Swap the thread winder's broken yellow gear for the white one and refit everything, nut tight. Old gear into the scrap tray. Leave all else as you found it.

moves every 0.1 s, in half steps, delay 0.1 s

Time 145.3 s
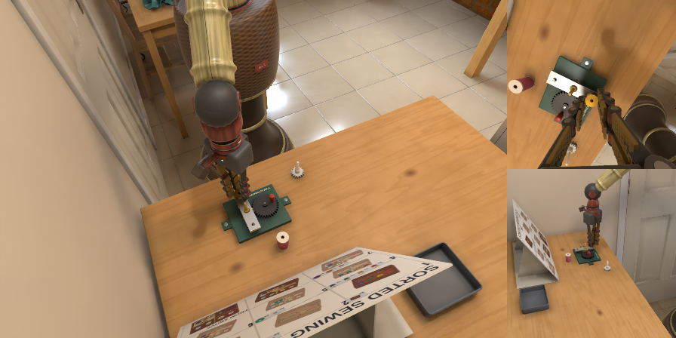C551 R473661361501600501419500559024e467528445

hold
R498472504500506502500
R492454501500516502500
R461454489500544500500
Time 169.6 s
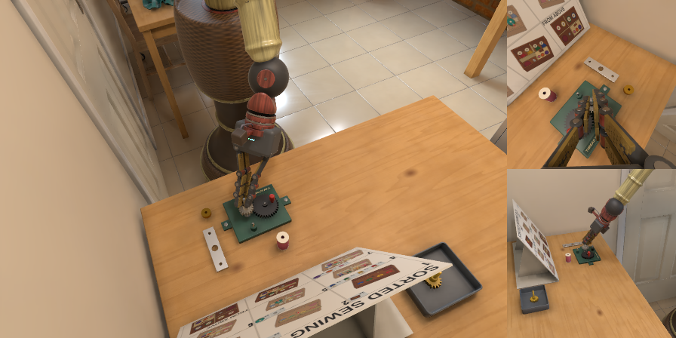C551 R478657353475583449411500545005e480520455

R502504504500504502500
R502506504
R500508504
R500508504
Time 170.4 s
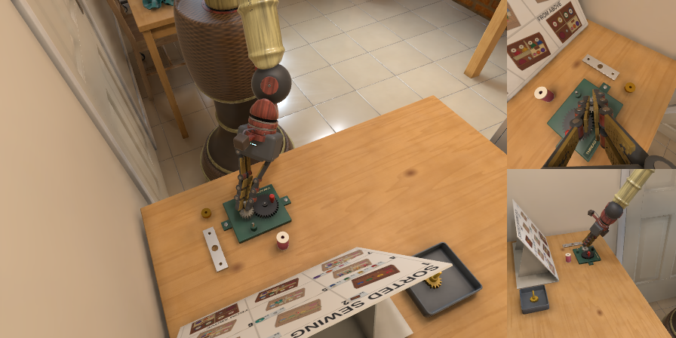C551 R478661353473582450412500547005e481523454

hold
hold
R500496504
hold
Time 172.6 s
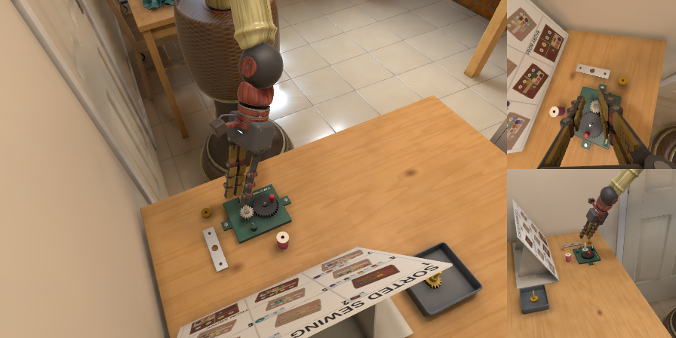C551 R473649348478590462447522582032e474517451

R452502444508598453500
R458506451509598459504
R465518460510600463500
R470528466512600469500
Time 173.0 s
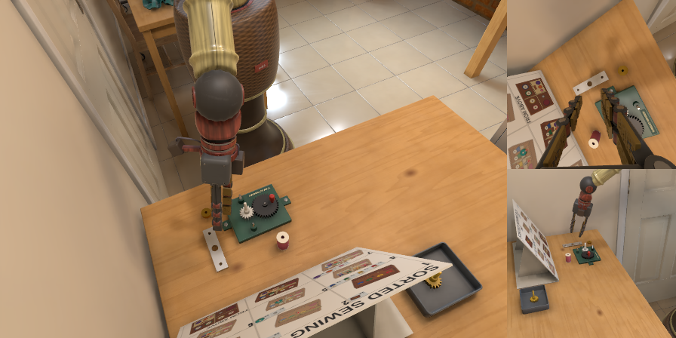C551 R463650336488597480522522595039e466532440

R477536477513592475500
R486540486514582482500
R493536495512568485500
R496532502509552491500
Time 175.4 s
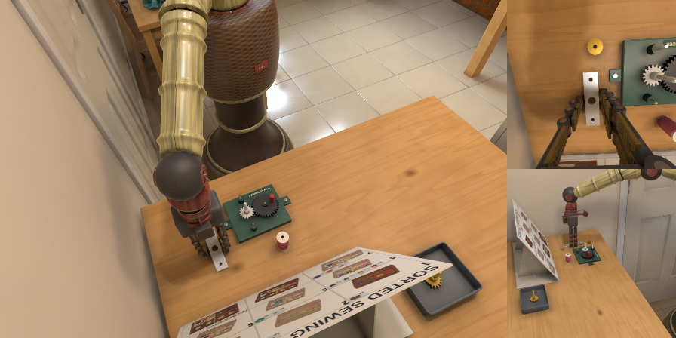C551 R458672331500600501592499540028e460563429

hold
hold
hold
R502470504
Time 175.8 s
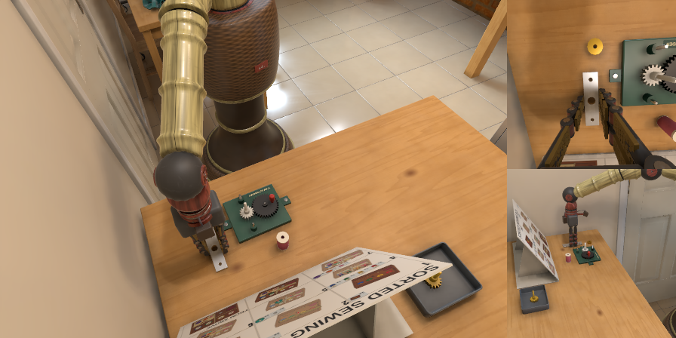C551 R458672331500600501592499540027e460563429

R501442506
R505410509
R512404520
R533418542500498498500
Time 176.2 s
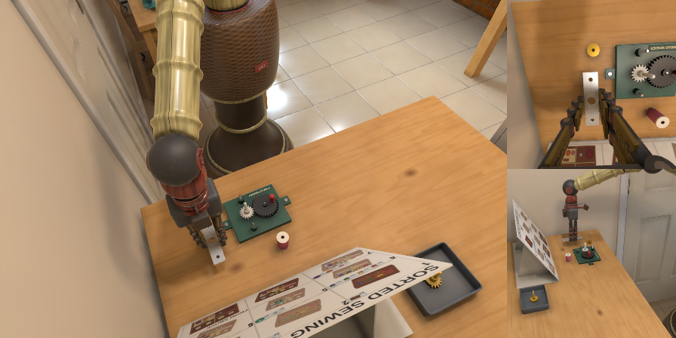C551 R459660332500600500592500540027e460555430

R553446565
R563474576
R565490576
R553506565
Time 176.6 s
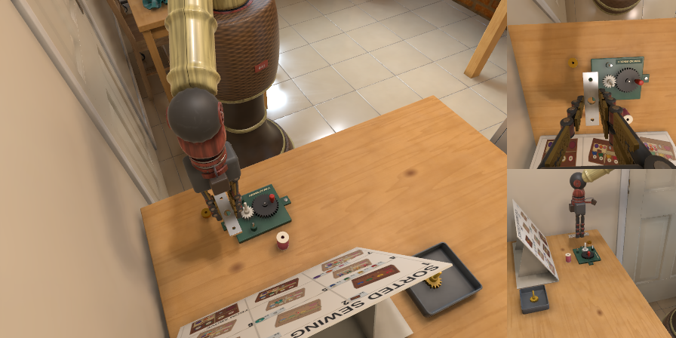C551 R472650346501600500591499540027e467532440

R539516547
R519522526
R507524511
R500524504
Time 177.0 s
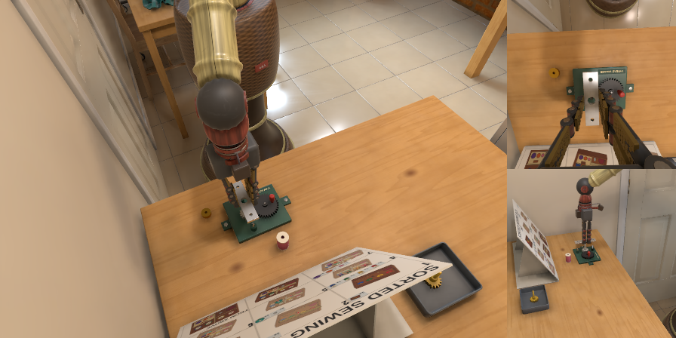C551 R477655352501600501591499540027e469530442

R500520502
R502512502
R502506502
hold
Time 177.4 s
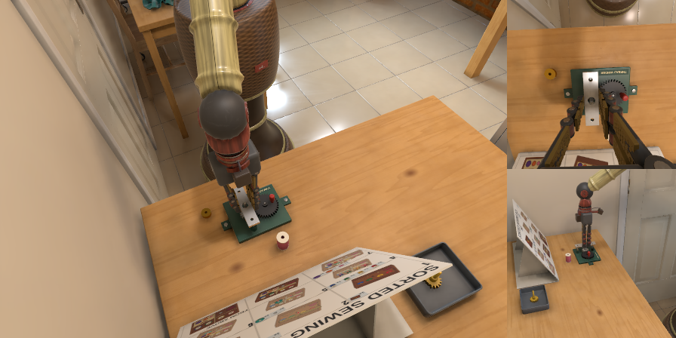C551 R478659352501600501591499541027e470533441

R500498504
hold
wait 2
R500496502500500498500
hold
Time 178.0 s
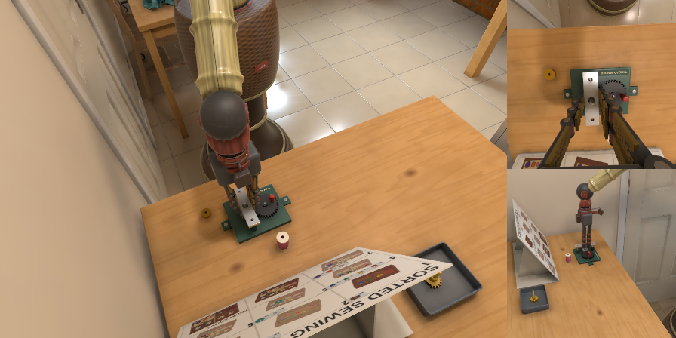C551 R477660352501600501591499541027e470533441

R500500502
R502504504
R502508504
R502508504
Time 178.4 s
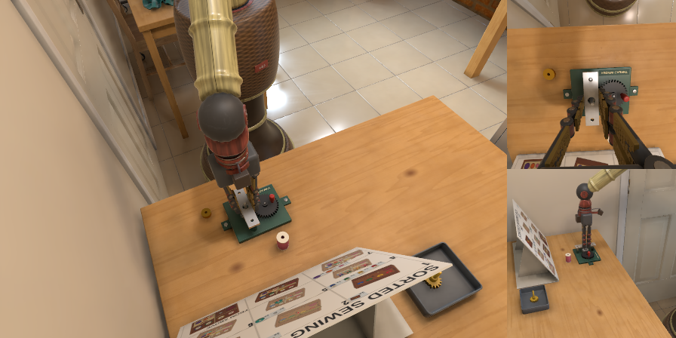C551 R477661352502600501591498541027e469534440

R500508502
R500506502
R500506504
R500504504498500500500
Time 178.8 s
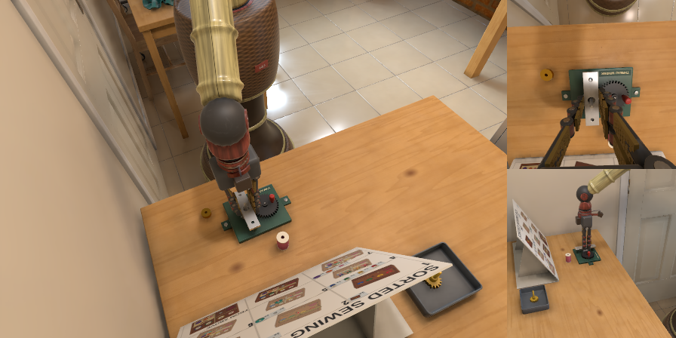C551 R477663352502600501591498541027e469535439

R500504504
R500504504
hold
R502500502
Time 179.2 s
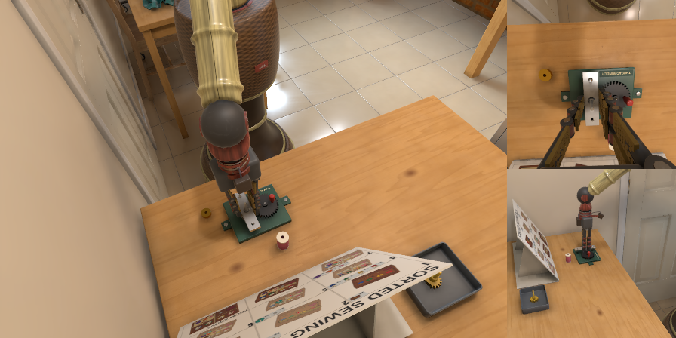C551 R477665352502600501591498541027e469536439

hold
hold
R500496502500500500500
hold
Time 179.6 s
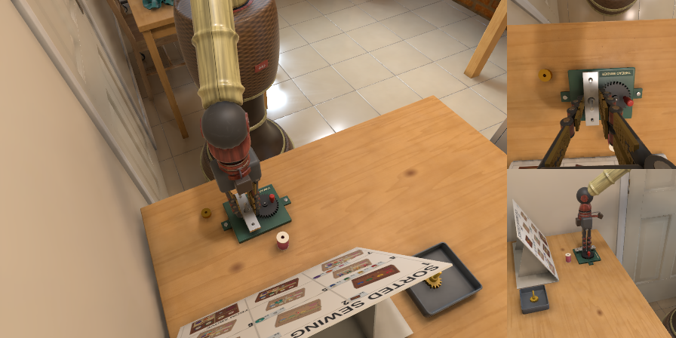C551 R477665352502600501591498541027e469536439

hold
hold
R500496504498500500510
hold
R502498504
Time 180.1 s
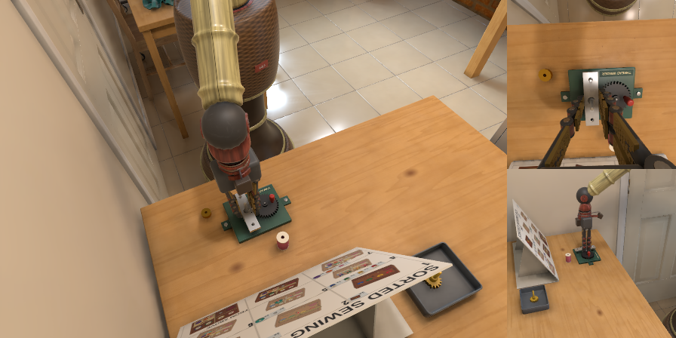C551 R477665352502600501591498541027e469536439

hold
hold
hold
hold
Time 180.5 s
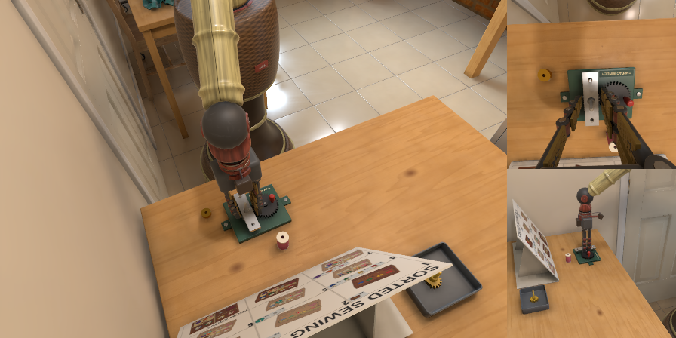C551 R478665352502600501591498541037e469536439

hold
R500474504
R500450504500498500500
R496430503500488500500
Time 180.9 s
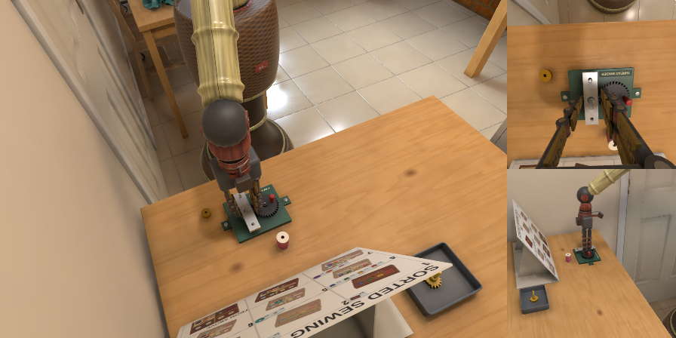C551 R478661352502600500591498541037e469533441

R485434506500474500500
R453452504500446500500
R418478508500420502500
R402500509500408502500
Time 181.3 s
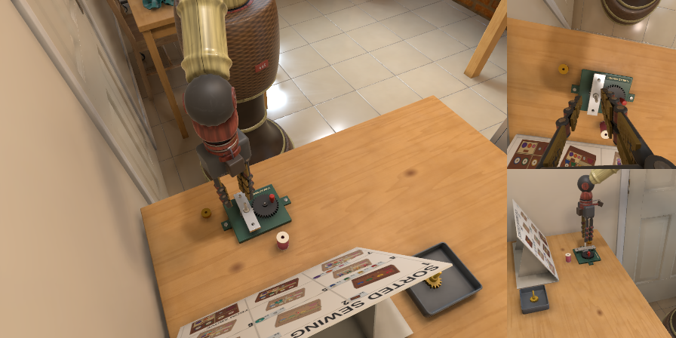C551 R468651353501600501570498571037e464527443

R408512509498408502500
R433524508498416502500
R457532507500426504500
R477536505500442504500
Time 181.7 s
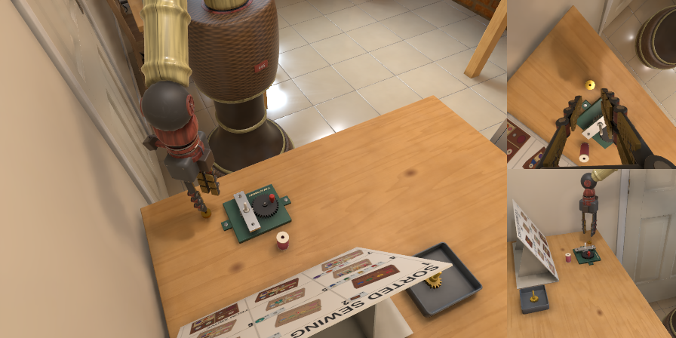C551 R453656354501600501517499599037e457529442

R489534505500456502500
R496526503498468500500
R498518504498478500500
R500508504
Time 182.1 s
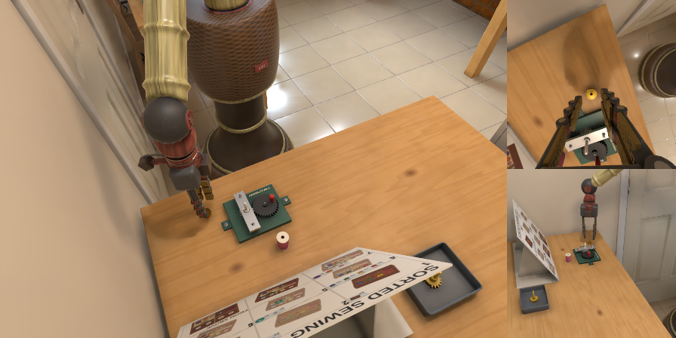C551 R452663354500600501491499600037e456533441

R502500502500498502500
hold
R502496502500500500500
hold
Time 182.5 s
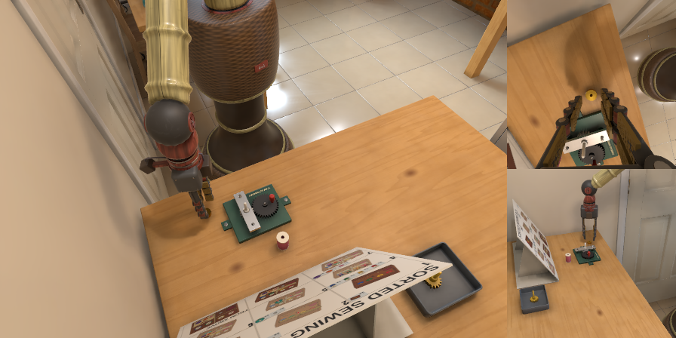C551 R452664354500600501490499599037e456533440

hold
R500510504500500500497
R498524504
R498530504
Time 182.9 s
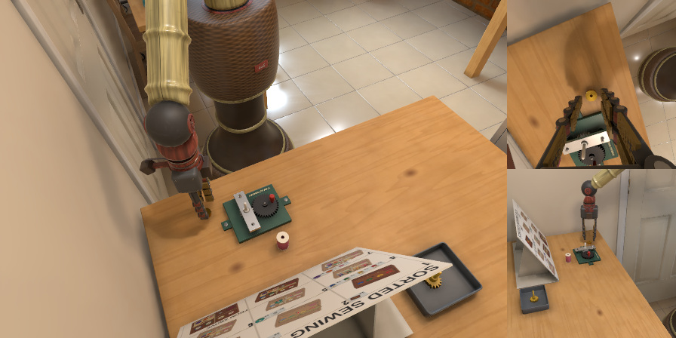C551 R451667355500600502490498599037e456535439

R500522502
R502514504
R502506504498500500485
R500500504
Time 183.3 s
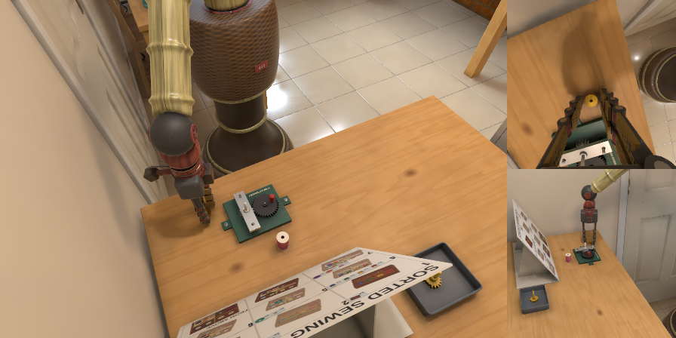C551 R451671354500600501490499599031e456538439

hold
hold
hold
R500476502500486500500
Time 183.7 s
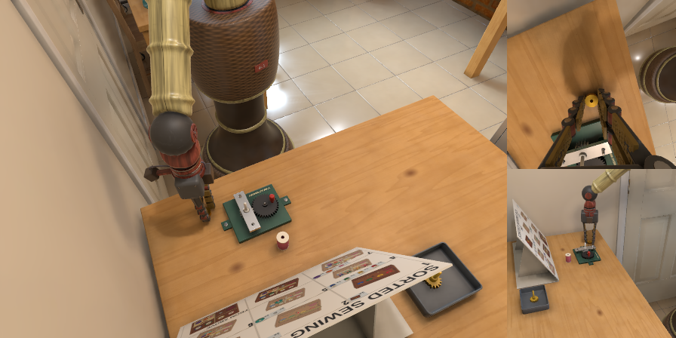C551 R451671355500600501490499599024e456538439

R502452502500470500500
R509428505500444500500
R523426513502422500500
R548442518500408500500
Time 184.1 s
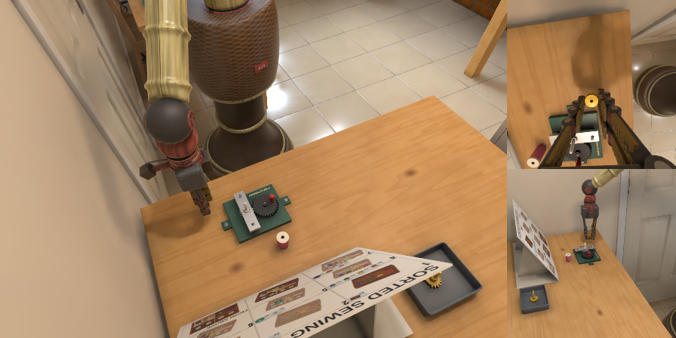C551 R453659355500600501453499588024e457530442

R569466526500406500500
R577488529502414500500
R572498525502426500500
R554504519500442500500
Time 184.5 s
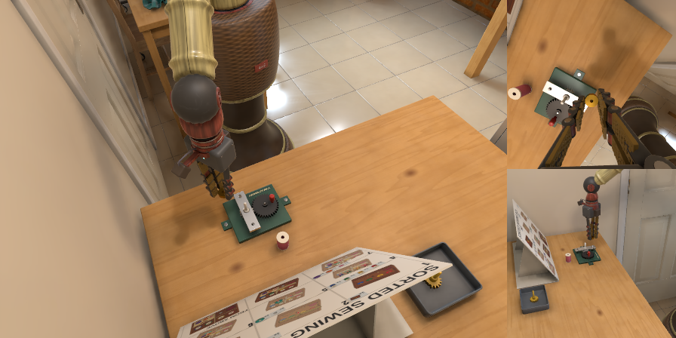C551 R468656360499600502410498544024e465525445

R535508514500456498500
R517510510500468498500
R507510507500478498500
R503504504
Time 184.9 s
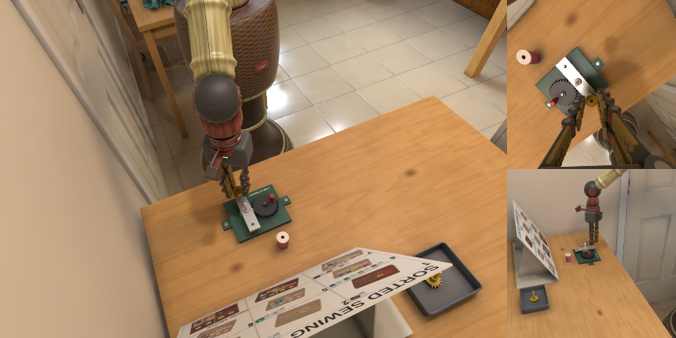C551 R473658361499600502402499521024e468525445

hold
hold
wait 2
R502498502
hold
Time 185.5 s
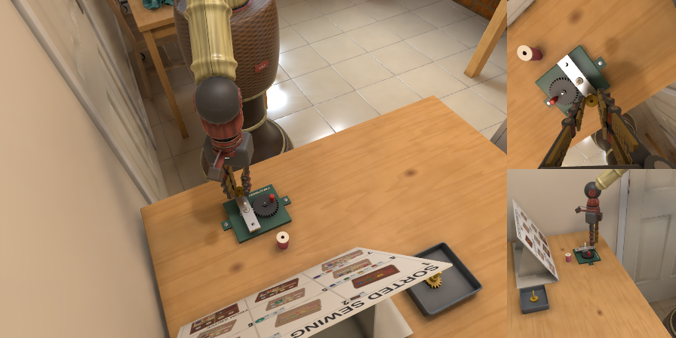C551 R474659361500600502402500519024e468526445

R502500502500498502500
R500502502
R500506504
R500506504
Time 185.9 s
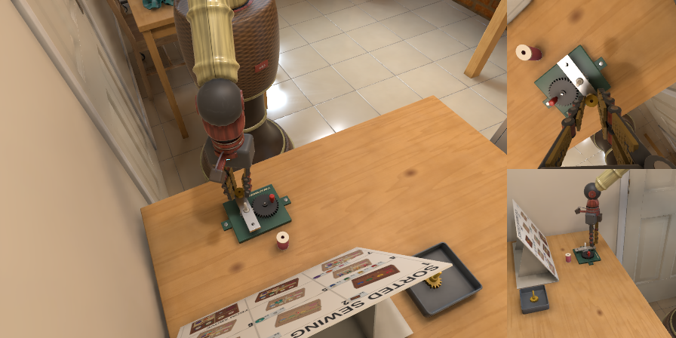C551 R474660361499600502402499518024e468527445

R502504504
R502502504
R502500504
hold
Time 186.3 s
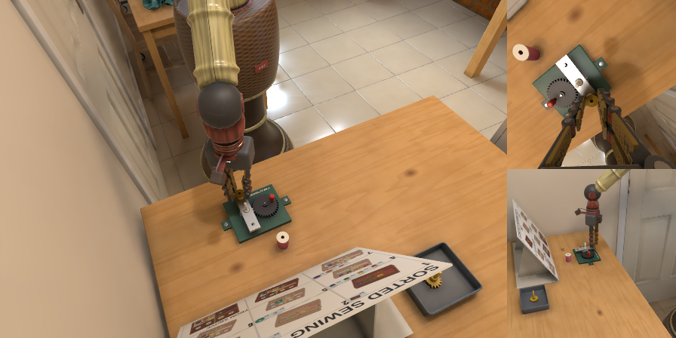C551 R474662361499600501402499518024e468527444

hold
R502500504500546500500
R502500504500592500500
R502500502500612500500
R500500502500614500500
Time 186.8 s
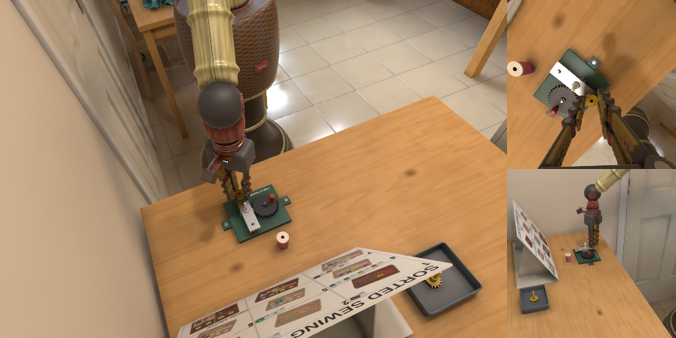C551 R474662361499600502418498557024e468528444

R500500502500614500500
R500500502500614500500
R500500502500614502500
R500500502500616502500
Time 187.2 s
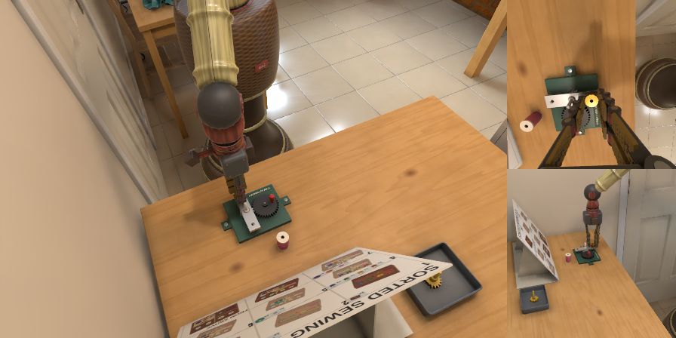C551 R474662361500600502485498599024e468528444

R500500502500616500500
R500500502498614500500
R500500502500614500500
R500500502500614500500
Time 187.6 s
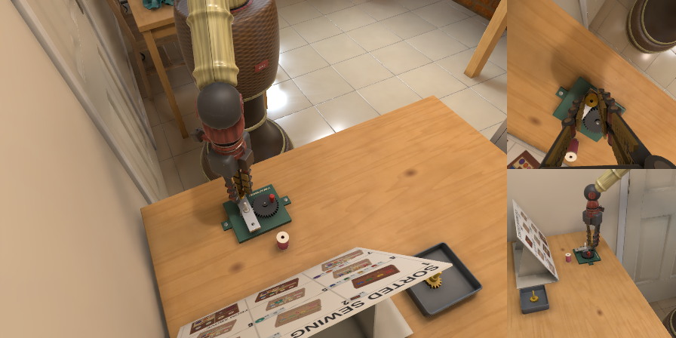C551 R474662361499600501563499578024e468528444

R498500504500614500500
R498500504500614502500
R498500504500616502500
R498500504500616502500
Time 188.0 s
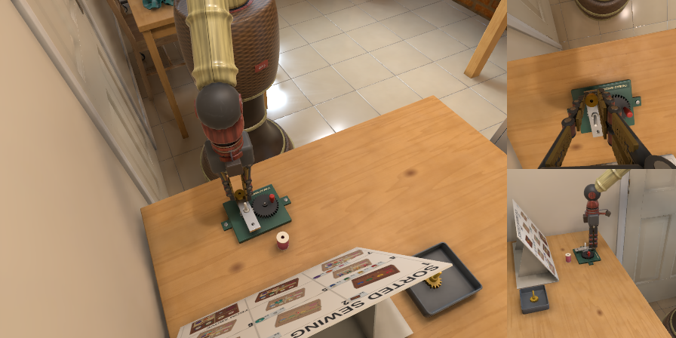C551 R473662361500600502598500517024e468528444

R498500504498614502500
R500500504498614502500
R499500506500614502500
R499500506500614500500
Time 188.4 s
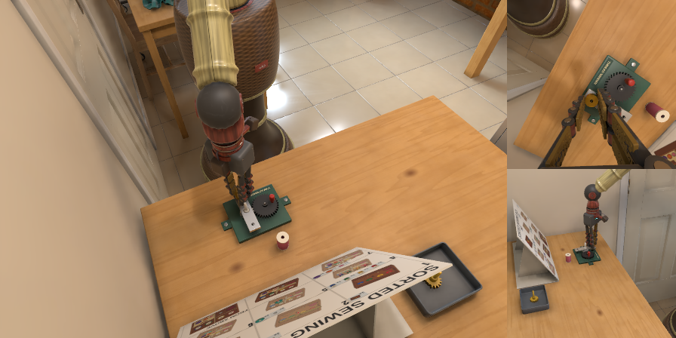C551 R473662361499600501579501439024e468528444

R499500506500614500500
R499500506500614500500
R499500506500614500500
R499500506500616500500
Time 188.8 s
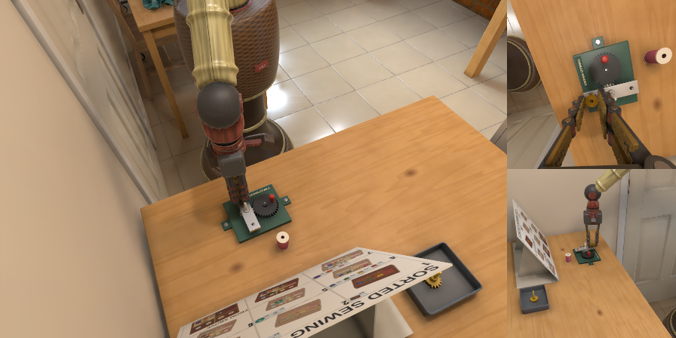C551 R473662361500600501499501400024e468528445

R499500506500616502500
R502500504500614502510
R502500504500614500506
R502500504500608500500
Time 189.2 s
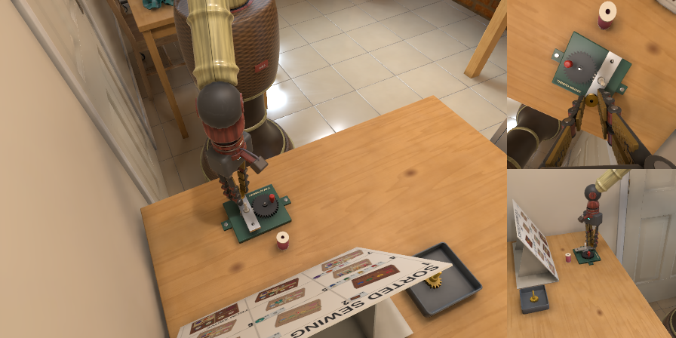C551 R474662361499600501426500433024e468528445

R502500504500570500500
hold
R500498504
hold
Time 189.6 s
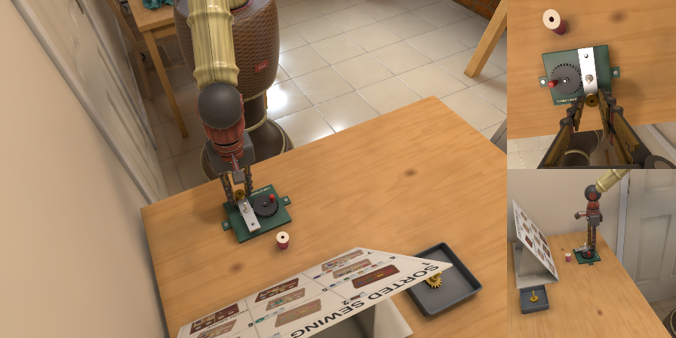C551 R474662362500600501405500468030e468528445

hold
hold
R500496502500454500500
R502496502500408500500
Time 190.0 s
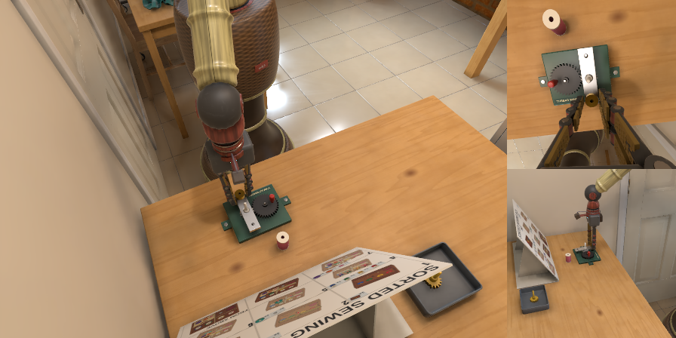C551 R474662362500600501406500465030e468528445

R502496504500388500500
R500494504500386500500
R500494504500386500500
R500496502500386500500
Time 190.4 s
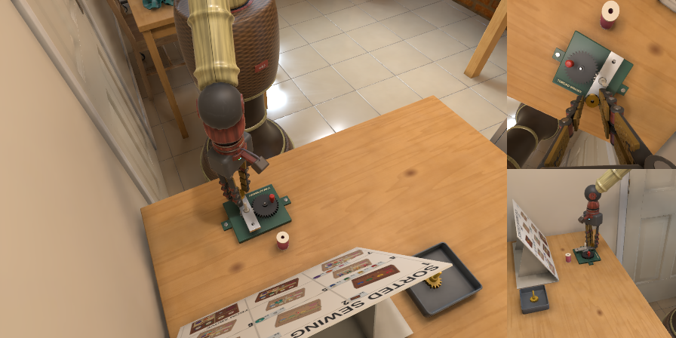C551 R474662362499600501461501408030e468528445

R500498502500386498500
R500496502500384498500
R500496504500384500500
R500496504500386500500
